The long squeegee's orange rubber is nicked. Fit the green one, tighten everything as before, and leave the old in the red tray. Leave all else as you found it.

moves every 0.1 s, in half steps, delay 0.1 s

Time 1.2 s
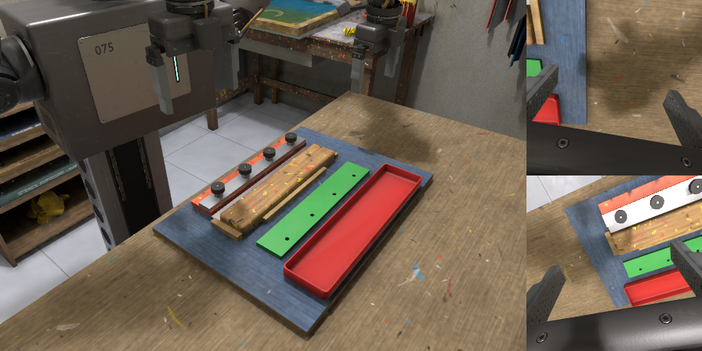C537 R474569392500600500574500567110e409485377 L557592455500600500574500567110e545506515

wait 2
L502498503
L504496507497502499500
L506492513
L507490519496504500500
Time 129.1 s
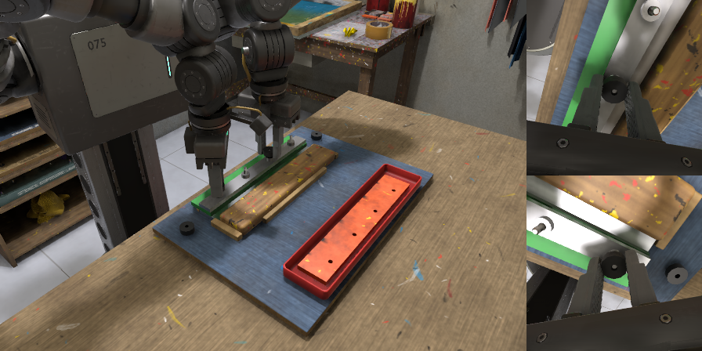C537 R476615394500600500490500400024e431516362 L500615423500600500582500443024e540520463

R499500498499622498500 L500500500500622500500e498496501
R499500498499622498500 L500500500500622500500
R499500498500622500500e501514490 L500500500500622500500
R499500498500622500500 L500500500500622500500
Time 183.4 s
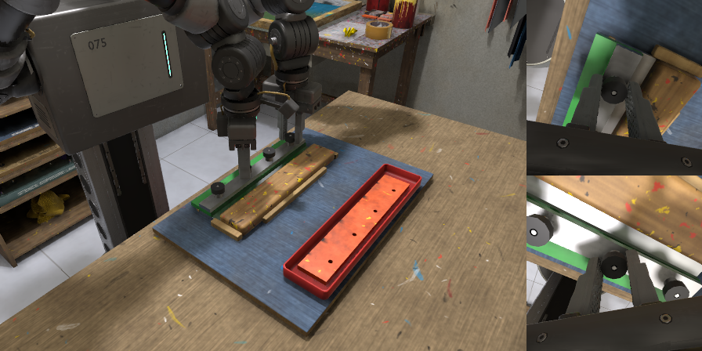C537 R488616409500600500505500400025e441512381 L512616438500600500589500455025e549522480

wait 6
L499498498
hold
hold
R500500500500544500500e500502496 L499498498500544500500
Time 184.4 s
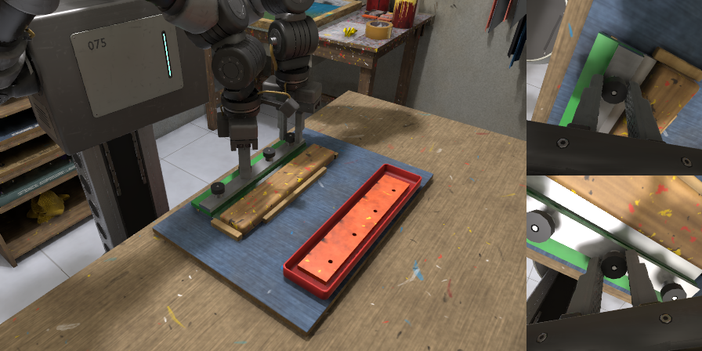C537 R488616409500600500508500400025e441512381 L512616438500600500590500457024e549522480

R500500500500588500500 L499498498501588502500
R500500500500608500500 L499498498500608500500
R500500500500604500500 L497498499500604500500e500500500
R500500500500582500500 L497498499500584500500
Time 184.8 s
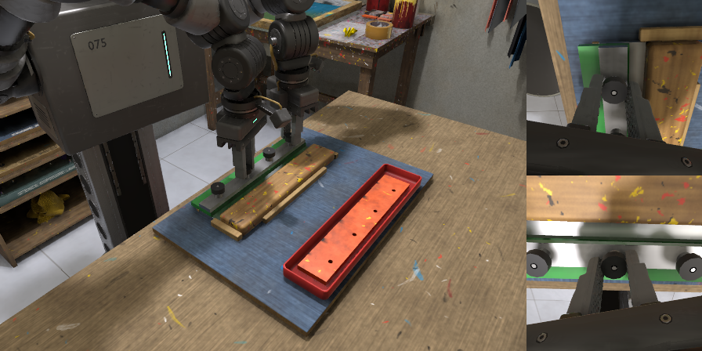C537 R488616409500600500450500413025e442514378 L512616438500600500551500414024e550523480

R500500500500558500500 L497498499500560500500
R500498500500546500500 L497498499500546500500
R500498500500544500500 L497498499500544500500
R500500500500542500500e501502497 L497498499500544500500
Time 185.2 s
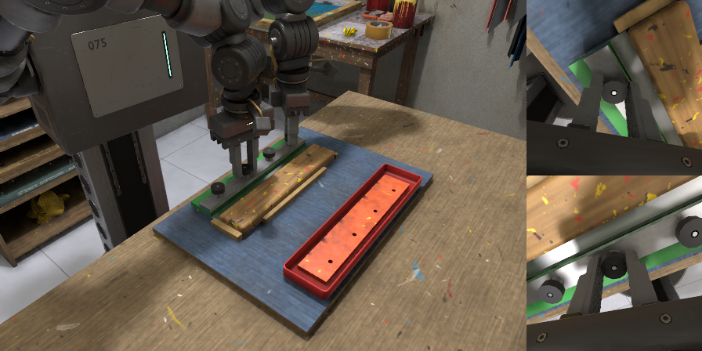C537 R488616409500600500418500442025e442517376 L512616438500600500510500401024e550523480

R500500500500542500500 L497498499500544500500
R500500500500542500500 L497498499500544500500
R500500500500542500500 L497498499500544500500e499496503
R500500500500542500500 L497498499500544500500
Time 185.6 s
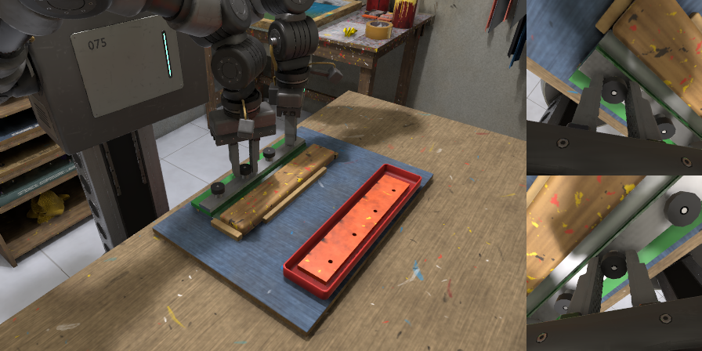C537 R488616409500600500405500469025e442518375 L512616438500600500479500402024e550524480

R500500500500544500500 L497498499501544502500
R500500500500544500500 L497498499501544502500
R500500500500542500500 L498498501500542500500
R500500500500494500500 L500500500500492500500
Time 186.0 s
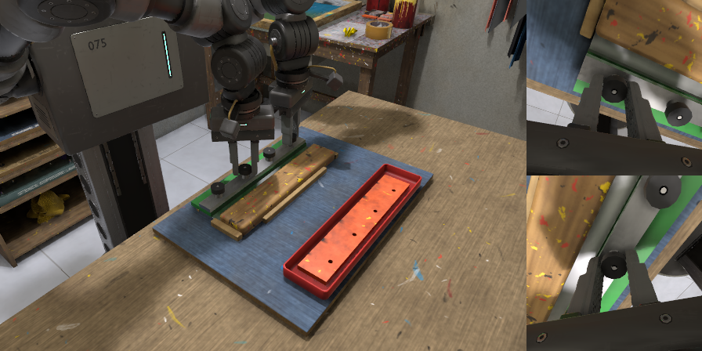C537 R488616409500600500400500500025e443520373 L512616438500600500450500413023e550524480

hold
R500500500500486500500
hold
hold
L500500500500512500500
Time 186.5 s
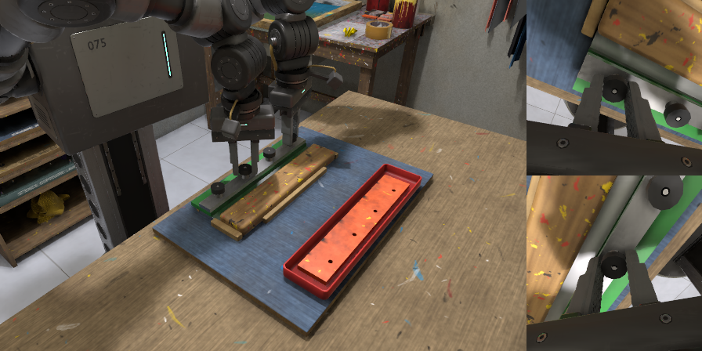C537 R488616409500600500400500494025e443521373 L511616438500600500456500410023e550525480

L500500500500524500500
L500500500500528500500
L500500500500528500500
L500500500500522500500
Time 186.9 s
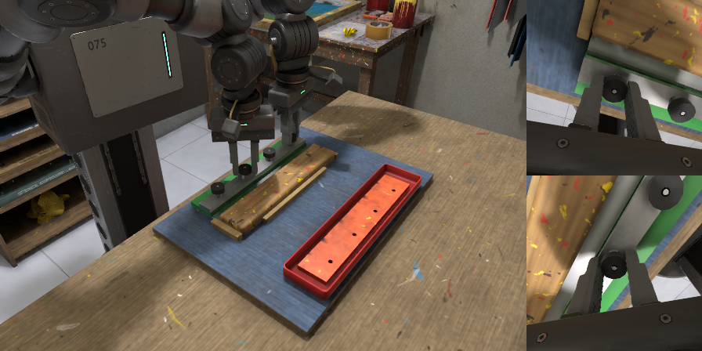C537 R488616409500600500400500493025e443521373 L512616438500600500445500416023e551525480

L500500500500514500500
L499500498500510500500
L500500500500500500500
hold
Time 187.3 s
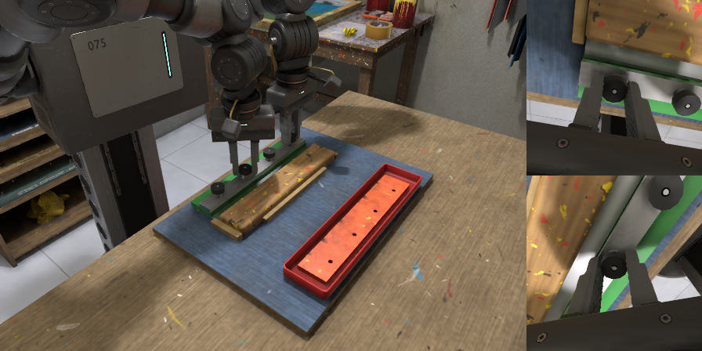C537 R488616409500600500400500493025e443521373 L512616438500600500436500423023e551525480

hold
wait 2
R500500500500500500515 L500500500500498500517
R500498500 L500498500
R500492500 L500492500
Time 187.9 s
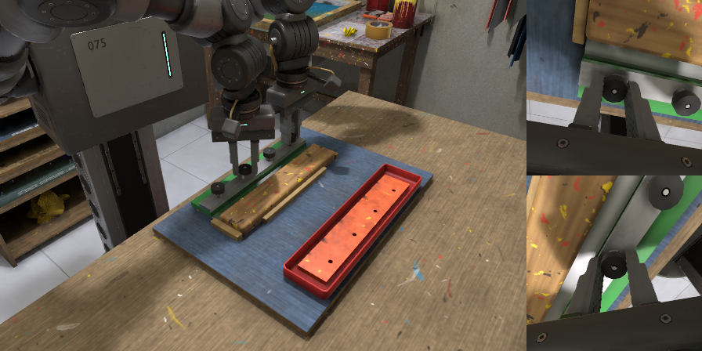C537 R488616409500600500400500493025e443521373 L512616438500600500437500422023e551525480

R500482500 L500482500
R500458500 L500458500
R497434499 L501434502
R489420490 L506420510e481448548
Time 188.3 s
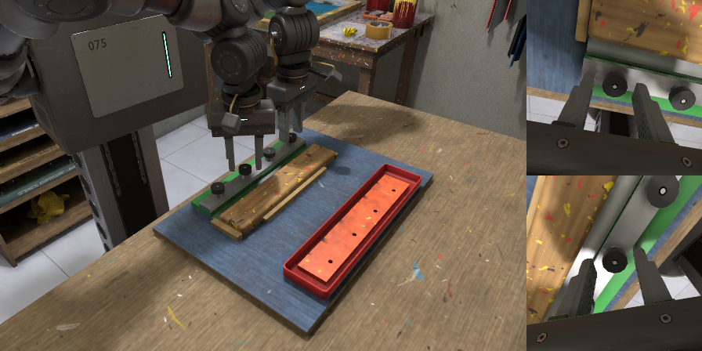C537 R488612409500600500400500493040e441518374 L512612438500600500437500422040e550523482

R482418479 L515418524e472438568
R466434458 L531434542e482454587
R454458444 L544458555e493476593
R457482447 L543482553e496488579
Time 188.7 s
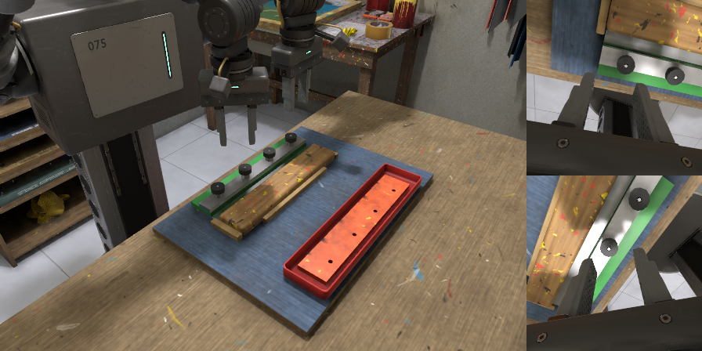C537 R484596404500600500400500493040e432508372 L515596443500600500437500422040e546512496

R468494457 L536494541e499496558
R480500477 L520500523e501502528
R492500491
hold
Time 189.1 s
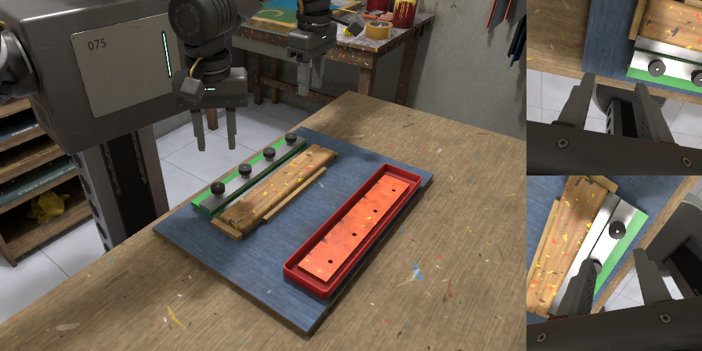C537 R477593395500600500400500493040e424506365 L522593451500600500437500422040e546511508

hold
hold
hold
hold
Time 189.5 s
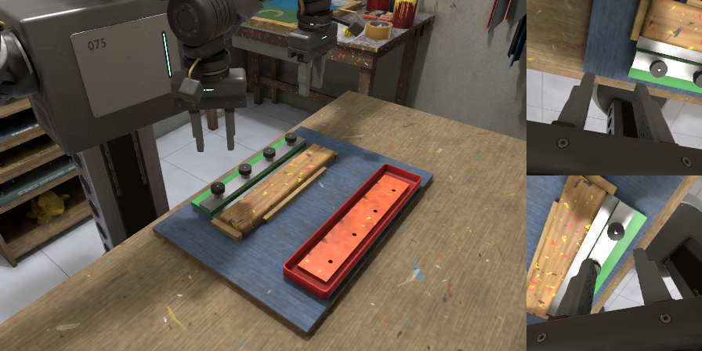C537 R477593395500600500400500493040e424506365 L523593451500600500437500422040e546511508

hold
hold
hold
hold
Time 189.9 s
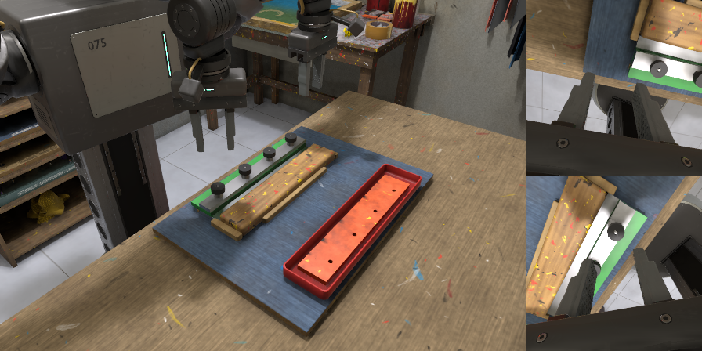C537 R477593395500600500400500493040e424506365 L523593451500600500437500422040e546511508

hold
hold
hold
hold
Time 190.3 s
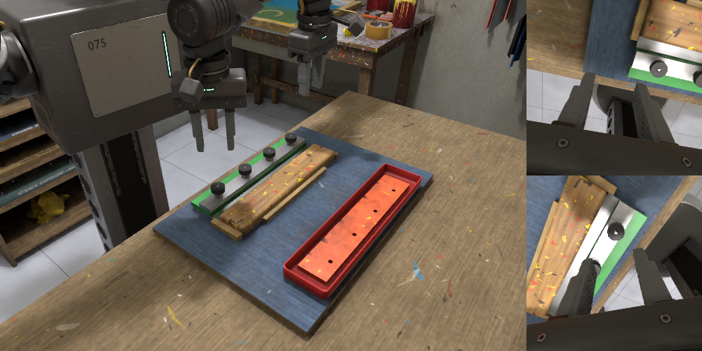C537 R477593395500600500400500493040e424506365 L523593451500600500437500422040e546511508

done
